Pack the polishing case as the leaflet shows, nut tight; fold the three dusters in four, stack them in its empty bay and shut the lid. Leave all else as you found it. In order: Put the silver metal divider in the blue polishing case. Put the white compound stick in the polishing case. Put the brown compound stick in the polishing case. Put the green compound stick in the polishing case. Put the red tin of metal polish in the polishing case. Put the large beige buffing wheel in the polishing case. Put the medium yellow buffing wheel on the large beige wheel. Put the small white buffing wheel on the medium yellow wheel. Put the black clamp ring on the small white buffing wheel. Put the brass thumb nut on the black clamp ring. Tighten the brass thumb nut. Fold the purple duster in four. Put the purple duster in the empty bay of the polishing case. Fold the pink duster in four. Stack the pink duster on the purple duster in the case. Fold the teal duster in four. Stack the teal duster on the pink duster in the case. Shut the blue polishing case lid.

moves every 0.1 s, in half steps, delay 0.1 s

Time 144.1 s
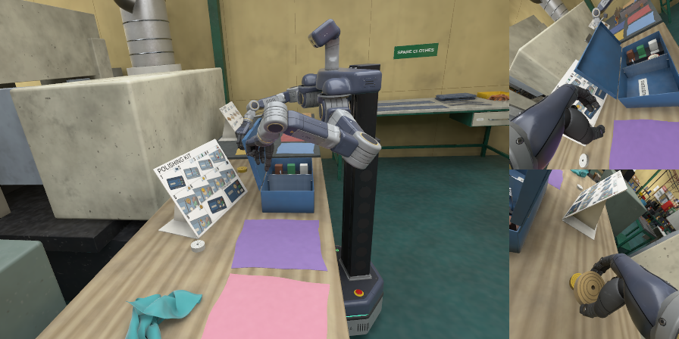C520 R480613659500600500441500419064t515504624i524583626m506583625r490543555l478542551e561552718 L499581485494598517536518408036t515479624i524428625m506428626r490460566l478461559e575569466

R570494533500492500500e570498498
R564496530500492500500e568498496
R556496526500492498500
R547496523500494498500
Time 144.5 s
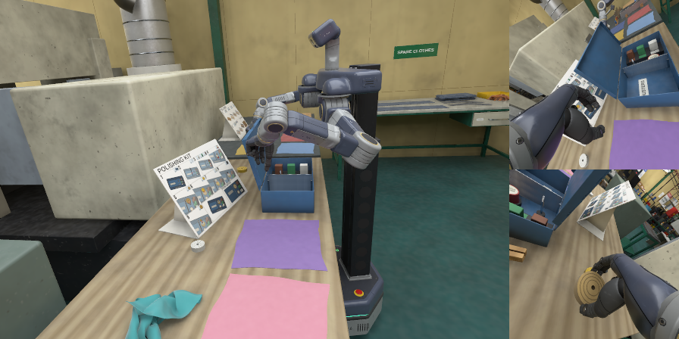C520 R494612666499600500447500415064t515504624i524583626m506583625r490543555l478542551e577553718 L499581485494598517536518408036t515479624i524428625m506428626r490460566l478461559e575569466

R537496518500496498500
R527498514500496500500
R516498507
hold
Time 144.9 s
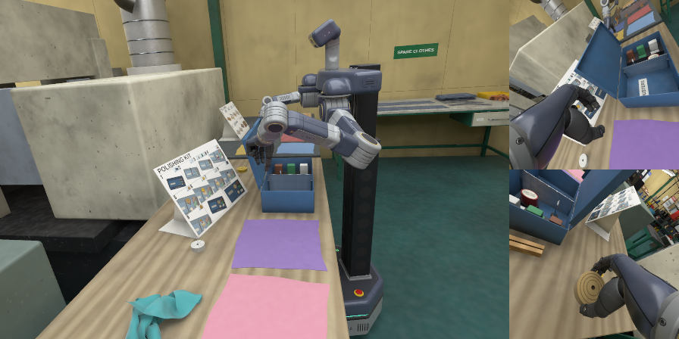C520 R503611670500600500450500413064t515504624i524583626m506583625r490543555l478542551e586554716 L499581485494598517536518408036t515479624i524428625m506428626r490460566l478461559e575569466

hold
hold
hold
B499501499
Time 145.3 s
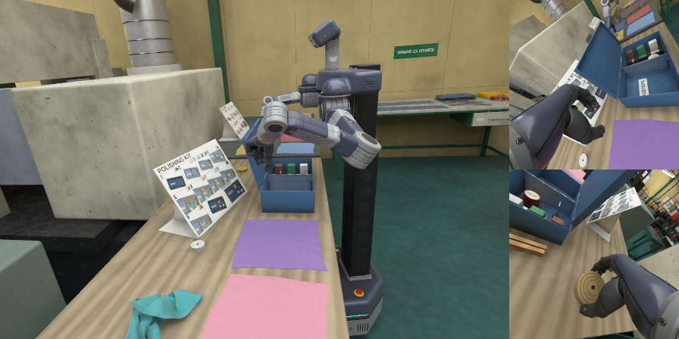C520 R503611671500600500451500413064t515504624i524583626m506583625r490543555l478542551e587554716 L499581485494598517536518408036t515479624i524428625m506428626r490460566l478461559e575569466

B493505492
B481513480
B469522467
B461529457
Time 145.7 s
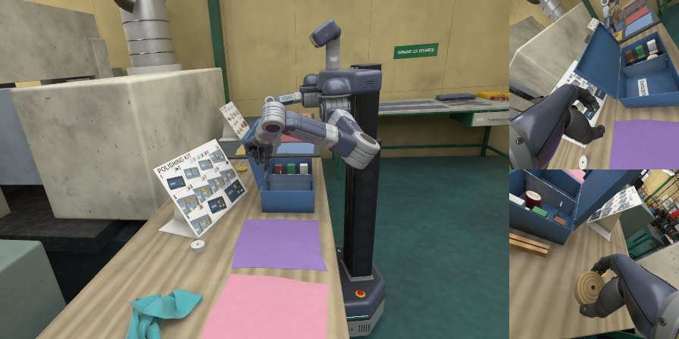C520 R508612671501600500448500414064t515504624i524583626m506583625r490543555l478542551e594554714 L498581486495598517533518407036t515479624i524428625m506428626r490460566l478461559e575569464

B458532453
B459531455
B466526462
B476518473
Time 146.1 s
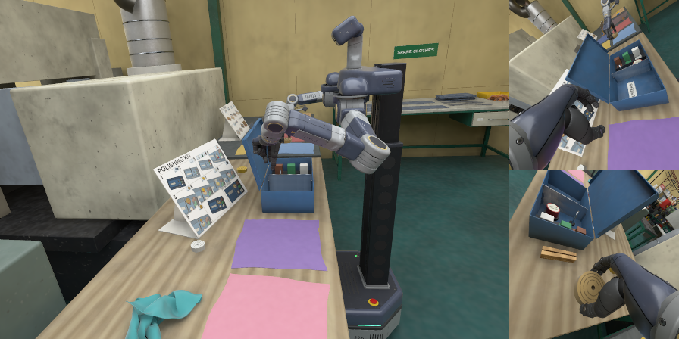C520 R539611668499600500437500422064t515504624i524583626m506583625r490543555l478542551e629554699 L505580485496598518521519404036t515479624i524428625m506428626r490460566l478461559e576569454

B489508487
hold
hold
hold
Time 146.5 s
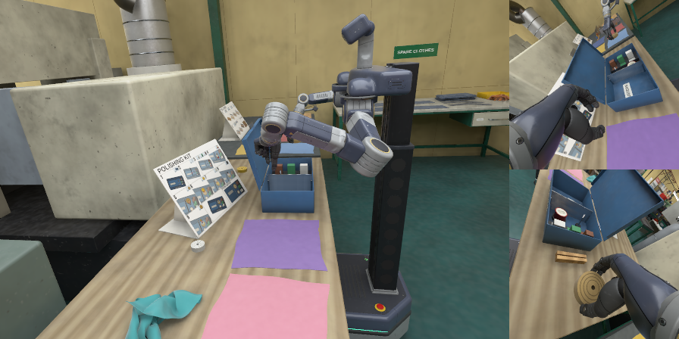C520 R549611665500600500433500426064t515504624i524583626m506583625r490543555l478542551e640554693 L506581485497598518516518403036t515479624i524428625m506428626r490460566l478461559e575569451

hold
R508496497500500500500
hold
hold
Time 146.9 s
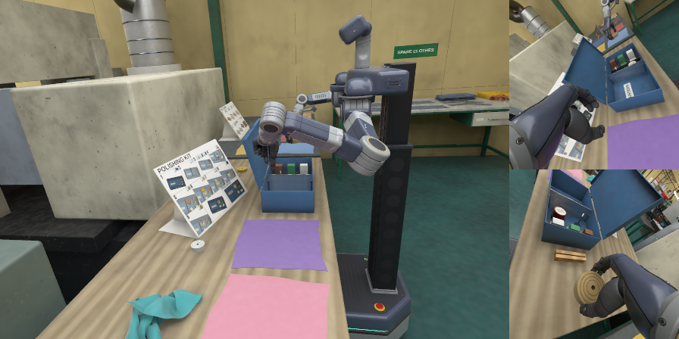C520 R549611666500600500433500425064t515504624i524583626m506583625r490543555l478542551e640554693 L505581486497598518516518403036t515479624i524428625m506428626r490460566l478461559e575569451

hold
R500500500
hold
R501498490
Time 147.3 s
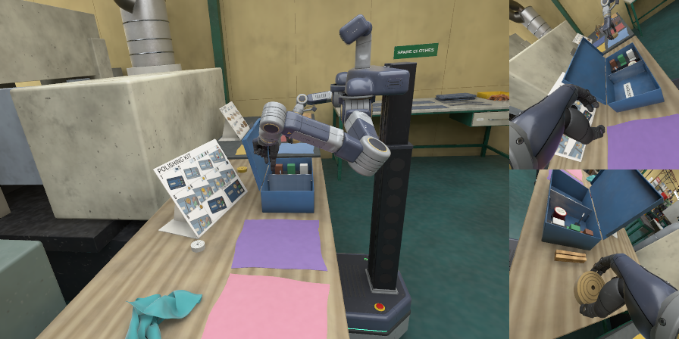C520 R549611666500600500433500426064t515504624i524583626m506583625r490543555l478542551e640554693 L505581486497598518516518403036t515479624i524428625m506428626r490460566l478461559e575569451

R495498482
R490500469500502500500
R486500461
R483500451500502500500e473490512
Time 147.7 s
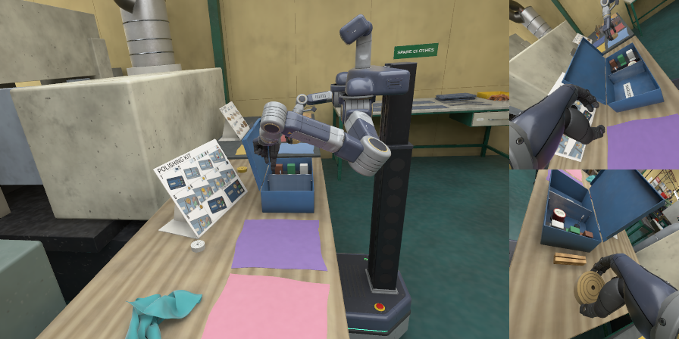C520 R547611662500600500433500426064t515504624i524583626m506583625r490543555l478542551e638554694 L505581486497598518516518403036t515479624i524428625m506428626r490460566l478461559e575569451

R480500443e461486516
R478498434500504502500e455482517
R476498430
R475498428500504502500
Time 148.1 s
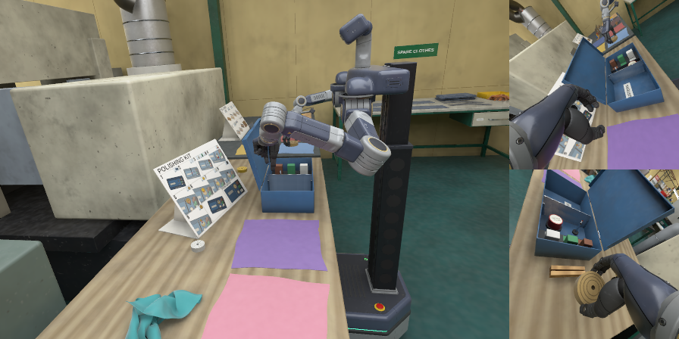C520 R542611650500600500431500427064t515504624i524583626m506583625r490543555l478542551e630551697 L505581486497598518516518403036t515479624i524428625m506428626r490460566l478461559e575569451

R475498428
R479502426500502500500
R479502426500504500500e413474508
R481502427
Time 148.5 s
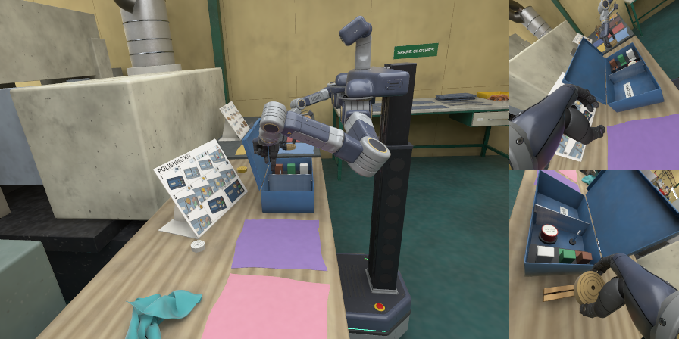C520 R537612634500600500430500429064t515504624i524583626m506583625r490543555l478542551e615547700 L505581486497598518516518403036t515479624i524428625m506428626r490460566l478461559e575569451

R485504425500504502500
R485504425
R485502427498504500500
R485502427498504500500
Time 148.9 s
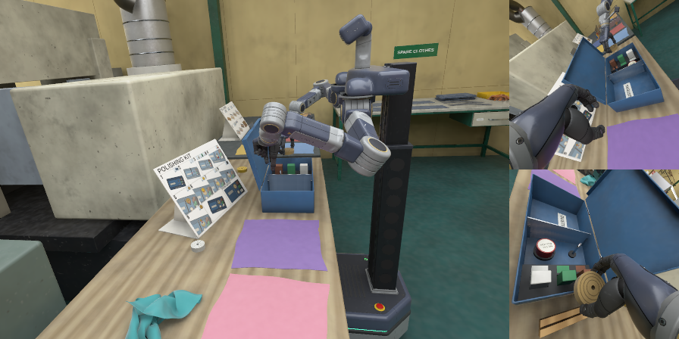C520 R532612618500600501428500430064t515504624i524583626m506583625r490543555l478542551e594545699 L505581486497598518516518403036t515479624i524428625m506428626r490460566l478461559e575569451

R485504425e404520468
R483506427500504502500
R481510429
R480516437
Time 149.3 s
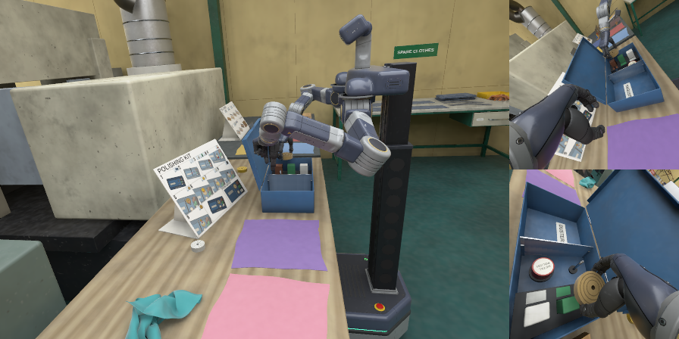C520 R528614601500600500427500432064t515504624i524583626m506583625r490543555l478542551e574550693 L505581486497598518516518403036t515479624i524428625m506428626r490460566l478461559e575569451

R478520444
R479522455e449522457
R480522463
R484518473t501519500m499491498
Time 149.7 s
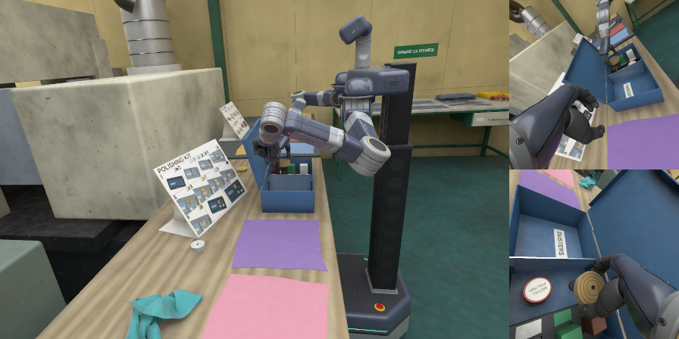C520 R523618588500600500426500433064t515504624i524583626m506583625r490543555l478542551e560557683 L505581485497598518516518403036t515479624i524428625m506428626r490460566l478461559e575569451

R489514479
R495508490
hold
hold
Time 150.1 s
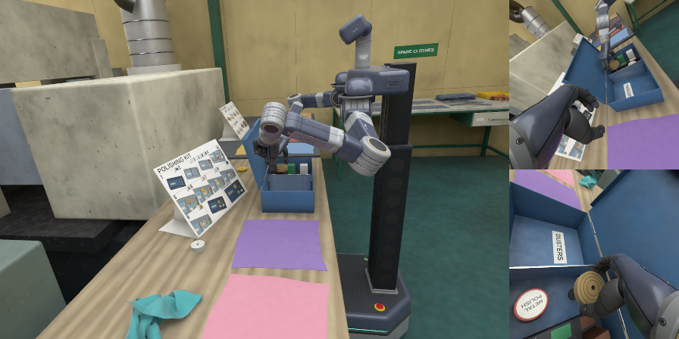C520 R520621583500600500426500433064t515504625i523583626m506583625r490543555l478542551e555560678 L505581485497598518516518403036t515479624i524428625m506428626r490460566l478461559e575569451

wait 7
R502500500
hold
hold
R502502502
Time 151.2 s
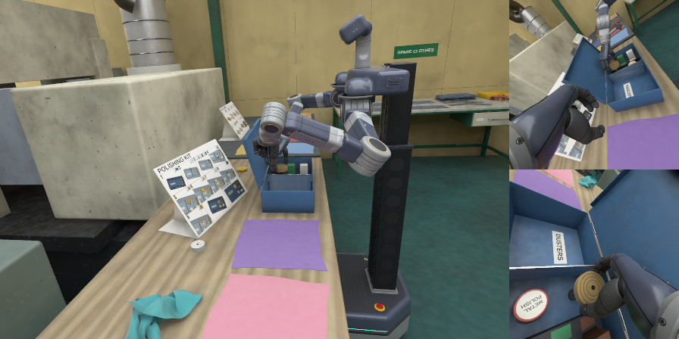C520 R520622583500600500426500433064t515504625i523583626m505583625r490543555l478542551e555560678 L505581485497598518516518403036t515479624i524428625m506428626r490460566l478461559e575569451

hold
R502502502
R502502502
R502504502
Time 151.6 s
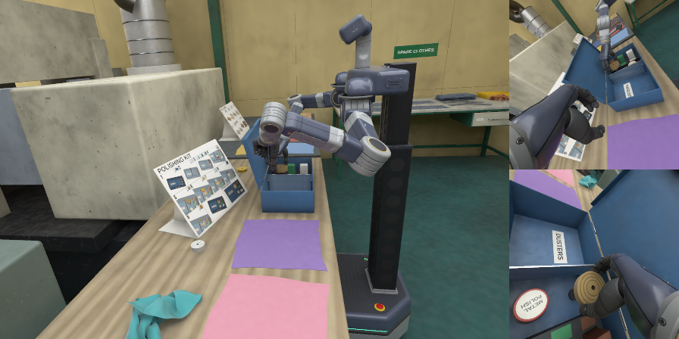C520 R520622583500600500426500433064t515504625i523583626m505583625r490543555l478542551e555561678 L505581485497598518516518403036t515479624i524428625m506428626r490460566l478461559e575569451

Rt500519500m501491498
R502502500
R502502500
R502502502
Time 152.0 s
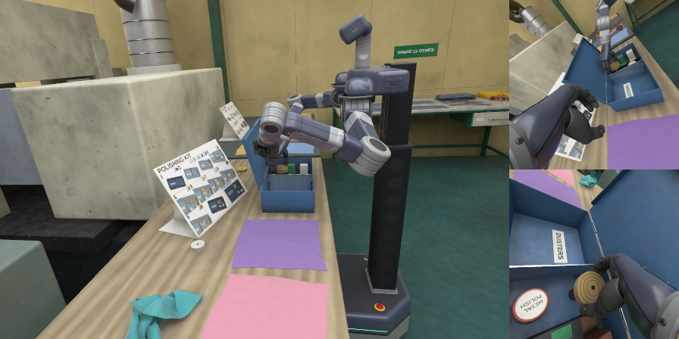C520 R520623583500600500426500433064t515503625i523583626m506582625r490543555l478542551e555561678 L505581485497598518516518403036t515479624i524428625m506428626r490460566l478461559e575569451

R502502502
hold
R504500500
hold
hold
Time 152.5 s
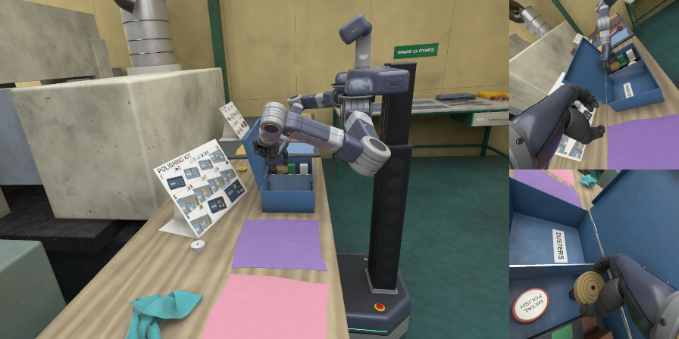C520 R520624583500600500426500433064t515503625i524583626m506582625r490543555l478542551e555562678 L505581485497598518516518403036t515479624i524428625m506428626r490460566l478461559e575569451

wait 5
R502502502
R502504502
R502508502
R502510502
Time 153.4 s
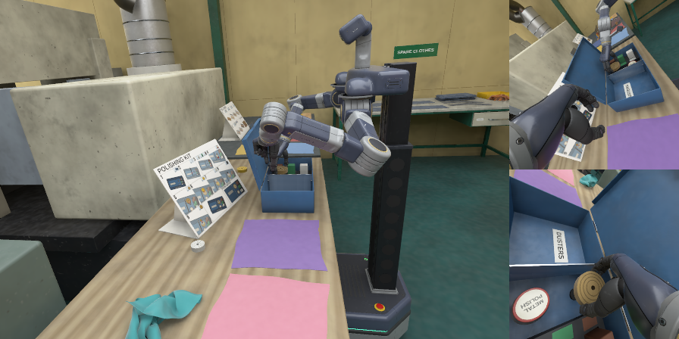C520 R520624583500600500426500433064t515503625i524583626m506582625r490543555l478542551e555562678 L505581485497598518516518403036t515479624i524428625m506428626r490460566l478461559e575569451

R502512502
R502512502
R502512502
R502514500e498504498
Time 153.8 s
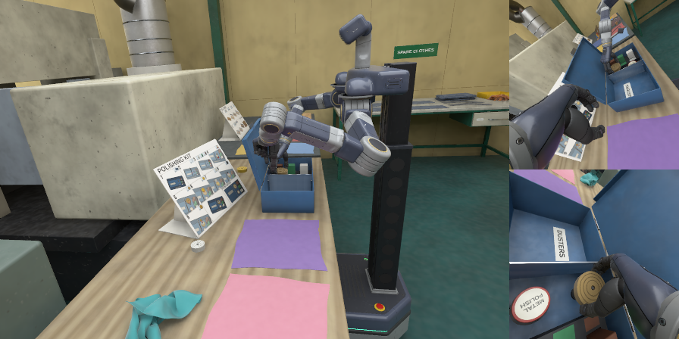C520 R520627583500600500426500433064t515503625i524583626m506582625r490543555l478542551e556564678 L505581485497598518516518403036t515479624i524428625m506428626r490460566l478461559e575569451

R502512500
R502510502
R502508502
R502506502
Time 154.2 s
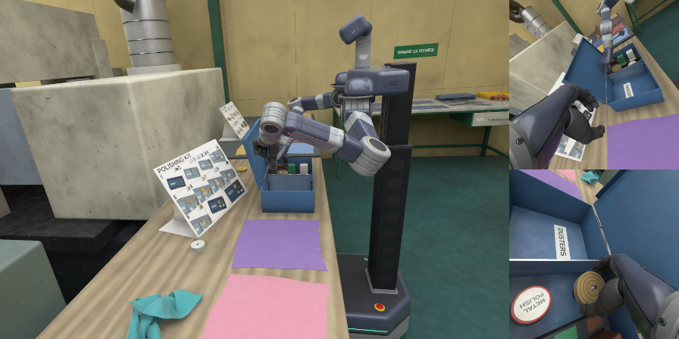C520 R520630583500600500426500432064t515503625i524583626m506582625r490543555l478542551e556565678 L505581485497598518516518403036t515479624i524428625m506428626r490460566l478461559e575569451

hold
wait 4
Rt500510500i500496500m500496499
Rt500499500i500499500m500499500
Rt500498500i500502500m500501500
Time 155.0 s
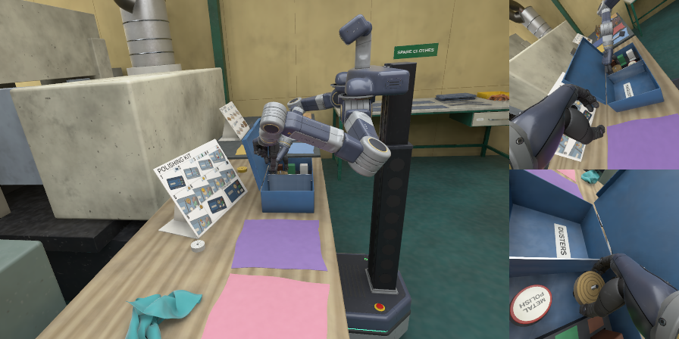C520 R520631583500600500426500433065t515503625i524583626m506583625r490543555l478542551e556566678 L505581485497598518516518403036t515479624i524428625m506428626r490460566l478461559e575569451

Rt500497500i500503500m500503500
Rt500497500i500504500m500504500
Rt500496500i500509500m500509500r500499502l500499501
Rt500498500m500508500r500496504l501497503
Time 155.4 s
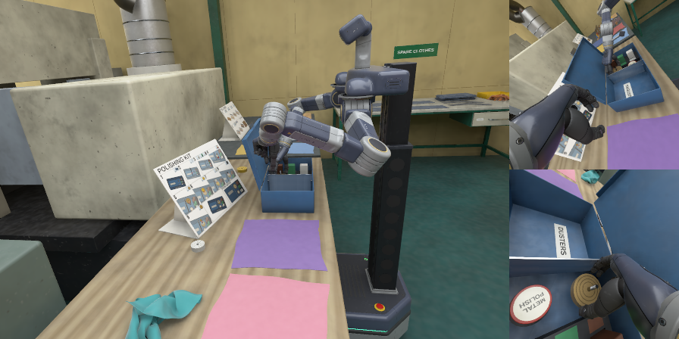C520 R520631583500600500426500433071t515499625i524586626m506585625r490543555l478542551e556566678 L505581485497598518516518403036t515479624i524428625m506428626r490460566l478461559e575569451

Rt500501500r500499505l500498504
Rt500503500m500503500r500499503l501498506
Rr500500506
Rl501500504
